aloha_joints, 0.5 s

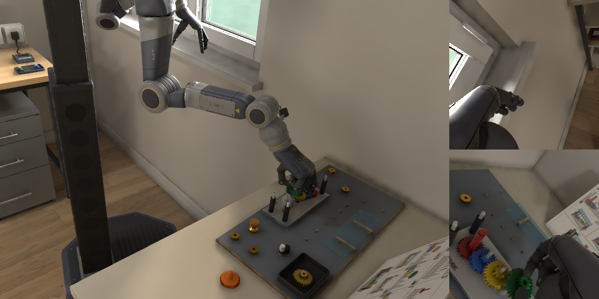R joints 40 7 12 86 0 -55 -3, 368 -528 79, 0 0 -100, 65 -76 0, 7, tips 18 31 107, 18 61 108, 6 45 64, -10 42 57, -22 42 52. L joints -92 -39 77 137 34 -93 20, 315 178 253, -16 6 -98, -93 34 17, 96, tips 15 12 123, 21 -106 124, 4 -106 125, -13 -107 122, -28 -104 102. Torso joints 733. Base. Camera -163 -1142 671, 39 76 -53, 91 -41 8
[-1.600, -0.677, 1.349, 2.388, 0.594, -1.622, 0.342, 1.00, 0.015, 0.012, 0.123, 0.021, -0.106, 0.124, 0.004, -0.106, 0.125, -0.013, -0.107, 0.122, -0.028, -0.104, 0.102, 0.695, 0.118, 0.202, 1.499, 0.004, -0.967, -0.047, 0.07, 0.018, 0.031, 0.107, 0.018, 0.061, 0.108, 0.006, 0.045, 0.064, -0.010, 0.042, 0.057, -0.022, 0.042, 0.052, 0.733, 0.000, 0.000, 0.000]

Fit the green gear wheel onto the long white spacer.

[-1.600, -0.677, 1.349, 2.387, 0.594, -1.622, 0.342, 1.00, 0.015, 0.012, 0.123, 0.021, -0.106, 0.124, 0.004, -0.106, 0.125, -0.013, -0.107, 0.122, -0.028, -0.104, 0.102, 0.695, 0.115, 0.202, 1.485, 0.004, -0.950, -0.047, 0.00, 0.017, 0.033, 0.105, 0.019, 0.057, 0.106, 0.006, 0.045, 0.064, -0.010, 0.042, 0.057, -0.021, 0.041, 0.052, 0.733, 0.000, 0.000, 0.000]
